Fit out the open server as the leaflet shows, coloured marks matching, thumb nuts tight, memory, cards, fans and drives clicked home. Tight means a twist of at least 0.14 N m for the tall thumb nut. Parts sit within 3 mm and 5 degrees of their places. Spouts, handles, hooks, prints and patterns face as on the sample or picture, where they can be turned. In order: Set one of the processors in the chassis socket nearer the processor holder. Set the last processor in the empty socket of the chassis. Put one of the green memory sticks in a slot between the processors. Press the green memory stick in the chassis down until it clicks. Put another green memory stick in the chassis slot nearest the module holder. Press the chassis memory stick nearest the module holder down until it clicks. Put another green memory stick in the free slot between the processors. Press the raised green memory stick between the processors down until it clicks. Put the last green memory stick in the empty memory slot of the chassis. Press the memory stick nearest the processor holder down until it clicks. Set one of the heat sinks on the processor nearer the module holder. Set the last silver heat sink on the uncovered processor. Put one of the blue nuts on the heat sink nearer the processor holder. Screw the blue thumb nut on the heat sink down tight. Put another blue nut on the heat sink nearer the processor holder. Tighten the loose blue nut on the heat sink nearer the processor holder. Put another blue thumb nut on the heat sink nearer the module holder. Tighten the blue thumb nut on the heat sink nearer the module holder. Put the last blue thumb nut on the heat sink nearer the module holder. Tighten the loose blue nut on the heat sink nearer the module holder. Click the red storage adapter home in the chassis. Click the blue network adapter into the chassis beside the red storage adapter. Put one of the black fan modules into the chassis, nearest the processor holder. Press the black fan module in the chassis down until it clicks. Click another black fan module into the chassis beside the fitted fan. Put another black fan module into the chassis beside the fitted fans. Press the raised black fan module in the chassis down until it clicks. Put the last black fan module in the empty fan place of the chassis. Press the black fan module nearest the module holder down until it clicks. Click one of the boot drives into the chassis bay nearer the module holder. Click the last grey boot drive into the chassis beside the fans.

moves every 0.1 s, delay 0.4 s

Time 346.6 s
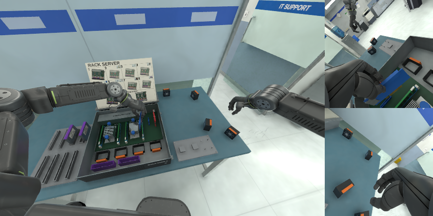C546 R592604346500600500507500600017t513524605i520554605m505555605r491533556l482533550e624556256 L469616346500600500400500495001t513467604i520454606m506453605r492473556l482467545e396550296

hold
hold
hold
L502506507500498500500
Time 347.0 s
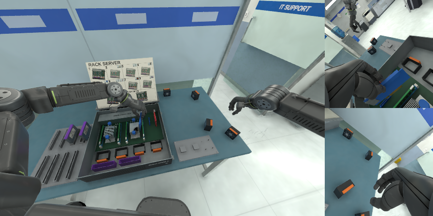C546 R593604345500600500507500600017t513524605i520554605m505555605r491533556l482533550e626556254 L470616345500600500400500495001t513467604i520454606m506453605r492473556l482467545e398550295

L507513517500496500500
L513522529500494500500
L516529536500492500500
L517533539501491500500
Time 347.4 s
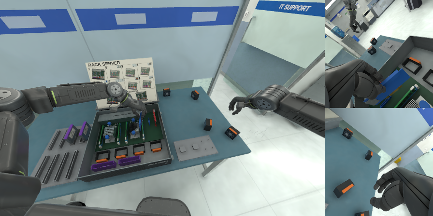C546 R592604345500600500507500600017t513524605i520554605m505555605r491533556l482533550e626556255 L469616346500600500400500495001t513467604i520454606m506453605r492473556l482467545e398550295

L516535535501491500500e537524521
L511532526e531521515
L507527515501496500500
L503517507
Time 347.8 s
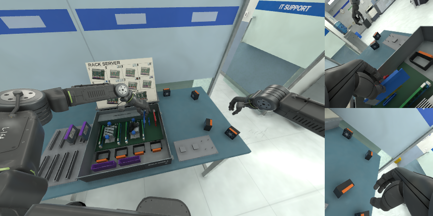C546 R592604345500600500507500600017t513524605i520554605m505555605r491533556l482533550e626556255 L474624356500600499401500488001t513467604i520454606m506453605r492473556l482467545e404554301

hold
hold
hold
hold
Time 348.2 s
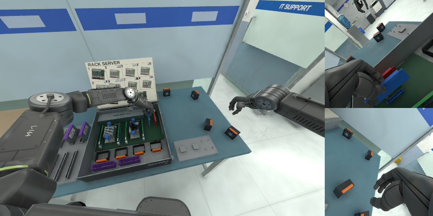C546 R592604345500600500507500600017t513524605i520554605m505555605r491533556l482533550e626555254 L477634364500600499402500481001t513467604i520454606m506453605r492473556l482467545e415561306

L498500500501500499500
L496500501501499498500
L494501503501499496500
L494501504501499495500
L494502503501500495500
